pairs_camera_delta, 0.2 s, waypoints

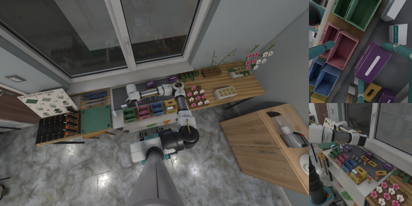R -179 -5 1095, 2 35 94, -21 -91 35, 125, tips 0 -76 200, 56 33 200, -57 34 200. Base. Camera 1930, 0 -36 -93

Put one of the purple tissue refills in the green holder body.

position x=-51 y=+52 z=-22 rotation rx=+0.0 ry=-0.1 rz=+0.1 grip=-15 index index_x=-6 index_y=-1 index_z=+0 middle middle_x=+7 middle_y=-1 middle_z=+0 | base forward=+0 left=+0 turn_left=+0.0
